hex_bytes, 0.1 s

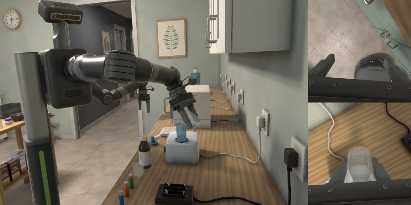R 140 265 899, 38 87 -30, -62 0 -79, 53. L -95 383 1721, 0 100 0, 55 0 -83, 110. Camera 432, -1 19 98, 100 5 0

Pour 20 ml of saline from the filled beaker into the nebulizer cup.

7FE80180F8027368038DE800800800800800800000
